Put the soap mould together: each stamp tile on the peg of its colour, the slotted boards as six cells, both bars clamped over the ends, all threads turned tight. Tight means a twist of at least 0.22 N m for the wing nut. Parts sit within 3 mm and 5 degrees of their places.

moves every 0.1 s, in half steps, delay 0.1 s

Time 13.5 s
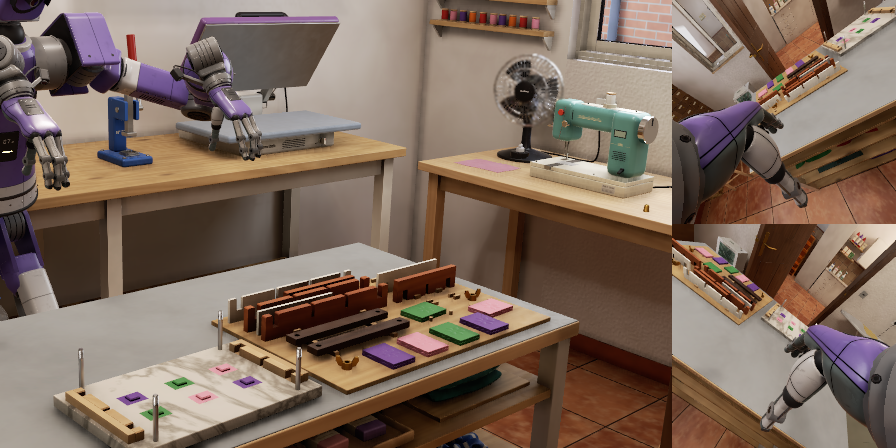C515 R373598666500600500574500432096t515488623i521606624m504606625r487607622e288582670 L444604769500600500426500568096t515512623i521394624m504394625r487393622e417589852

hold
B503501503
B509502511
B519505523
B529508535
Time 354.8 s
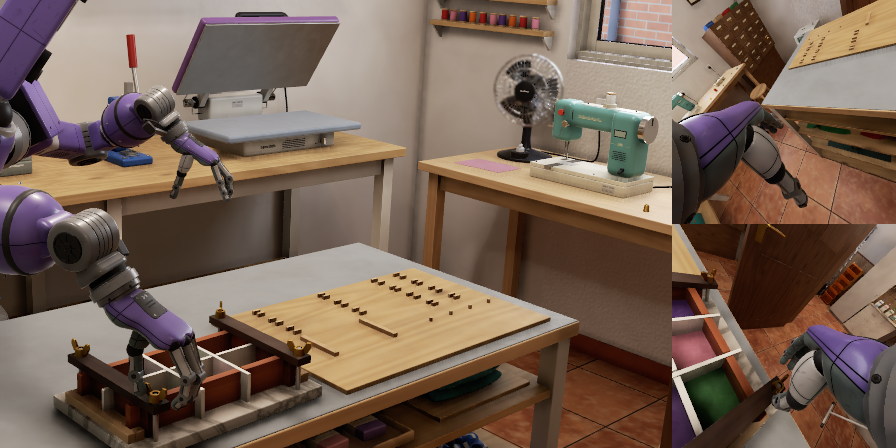C515 R448637537500600500596500471048t510514624i521578626m504577625r487578621e357590573 L428631772500600500400500500096t515512623i521394624m504394625r487393622e353614817

R527500514t506499501
R529500506t506501501
R530500496t506504500
R529500487t505506500
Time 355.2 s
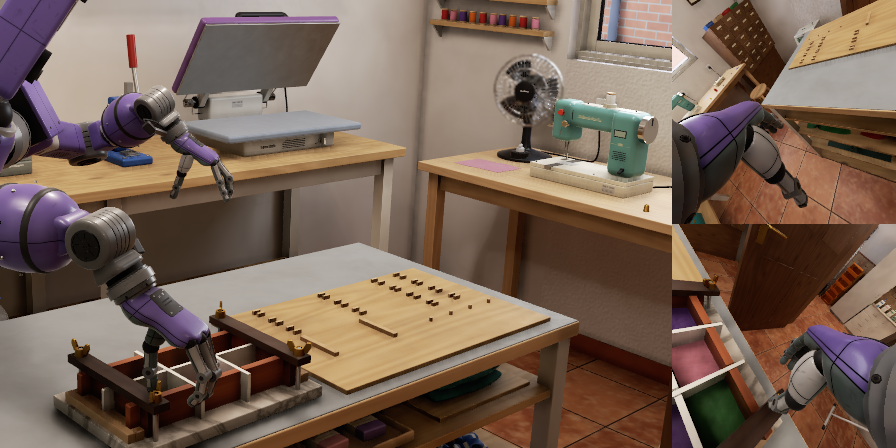C515 R454637540500600500596501471053t514510625i521578626m504577625r487578621e362590575 L428631772500600500400500500096t515512623i521394624m504394625r487393622e353614817

R521500477t504508500
R512500472498498499500t502509499
R500500469t499509499
R492500471t497508499
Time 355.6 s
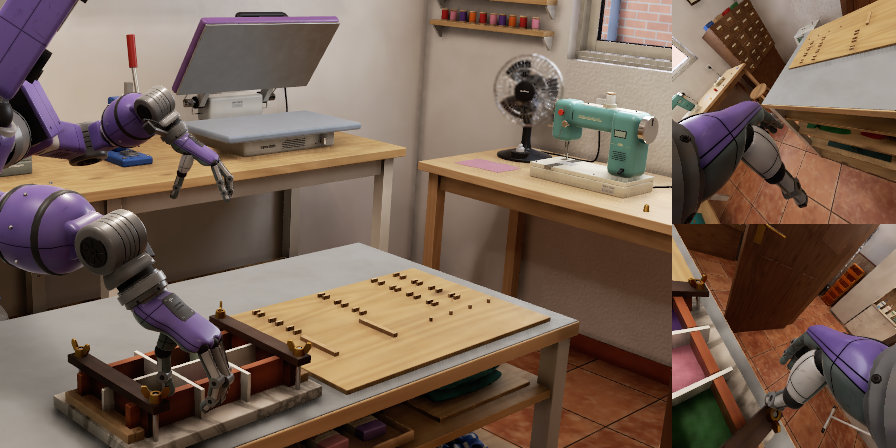C515 R457637535500600500596500472048t520514625i521578626m504577625r487578621e370590578 L428631772500600500400500500096t515512623i521394624m504394625r487393622e353614817

R482500474t496506500
R475502478t494503500
R468502487t493500500
R468502497t493497500
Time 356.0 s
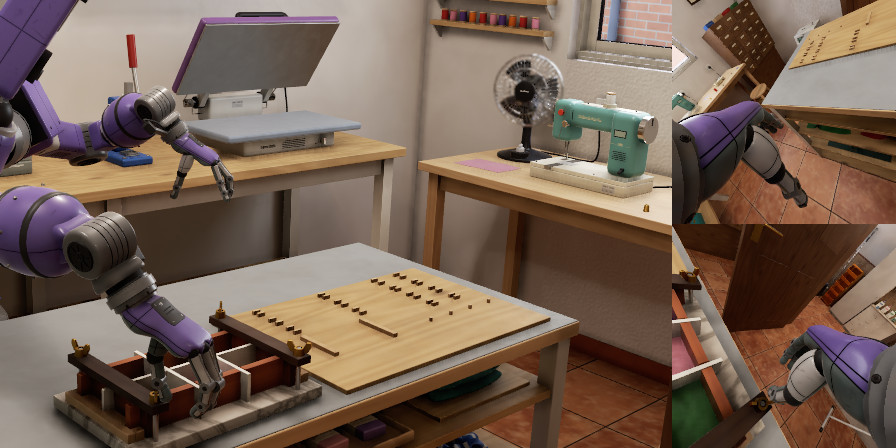C515 R454637531500600500596500472040t519523624i521578626m504577625r487578621e371590579 L428631772500600500400500500096t515512623i521394624m504394625r487393622e353614817

R469502508t494495500
R474502518t496493500
R482502526t498491501
R491502531t501491501
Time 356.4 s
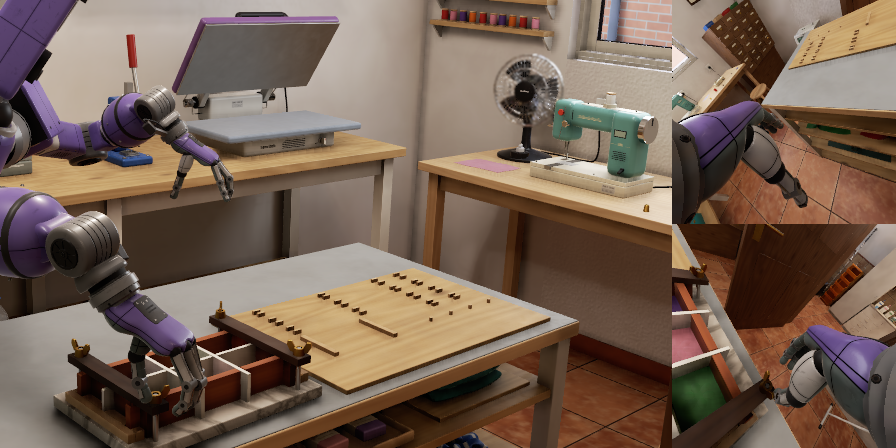C515 R449637533500600499596500472041t511521623i521578626m504577625r487578621e362591574 L428631772500600500400500500096t515512623i521394624m504394625r487393622e353614817

R502502530t503493501
R513500529t504495500
R521500521t505497500
R525500513t506499500
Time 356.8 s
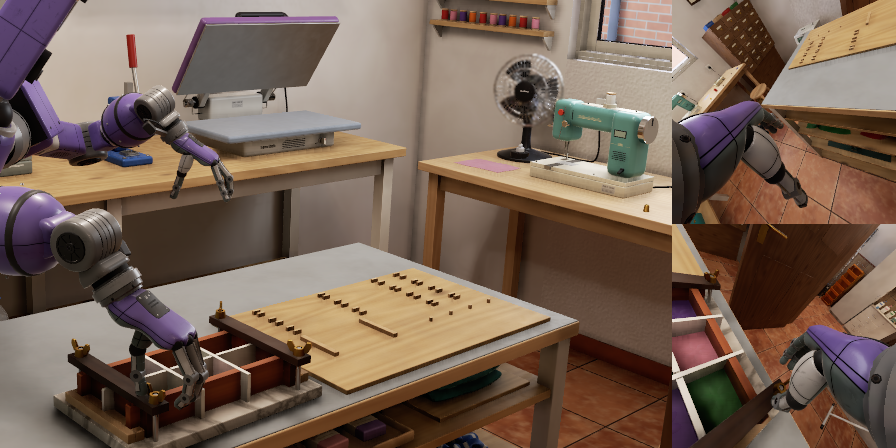C515 R449637538500600500596500472050t511513624i521578626m504577625r487578621e358591573 L428631772500600500400500500096t515512623i521394624m504394625r487393622e353614817

R519500505t506502500
Rt506504500
Rt505505500
Rt504506500
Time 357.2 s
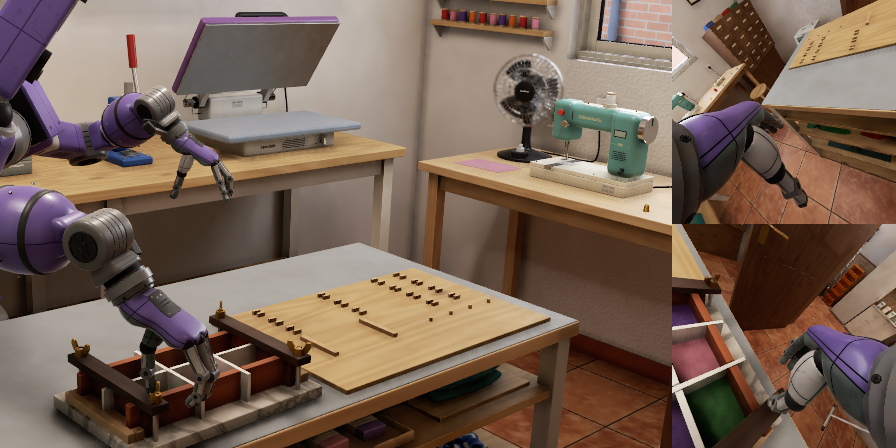C515 R452637539500600500596500472052t515511624i521578626m504577625r487578621e361591574 L428631772500600500400500500096t515512623i521394624m504394625r487393622e353614817

Rt503507500
Rt503508500
Rt502508500
hold
